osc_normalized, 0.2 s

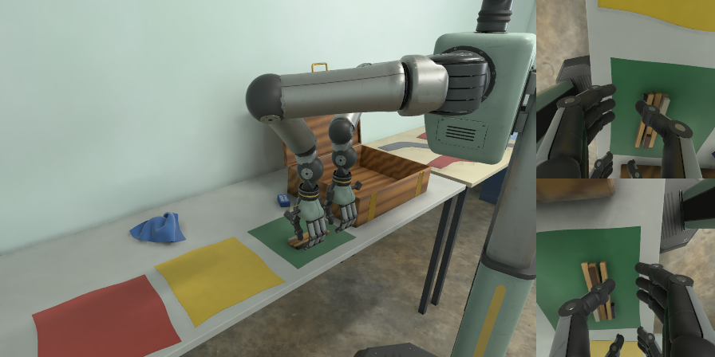R 357 41 71, 0 1 -100, -97 24 0, 29, tips 0 -24 145, 23 22 147, 0 22 147, -23 23 147. L 394 181 67, -1 0 -100, 97 -25 -1, 27, tips 0 23 145, 23 -22 146, 0 -22 146, -23 -22 146. Base. Camera -56 1012 684, 53 -74 -41, -81 -59 2

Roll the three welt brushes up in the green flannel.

[0.001, 0.002, -0.054, 0.000, 0.000, 0.000, 0.55, 0.000, 0.000, 0.000, 0.000, 0.000, 0.000, 0.000, 0.000, 0.000, 0.000, 0.000, 0.000, -0.002, 0.000, -0.055, 0.000, 0.000, 0.000, 0.56, 0.000, 0.000, 0.000, 0.000, 0.000, 0.000, 0.000, 0.000, 0.000, 0.000, 0.000, 0.000, 0.000, 0.000, 0.000]
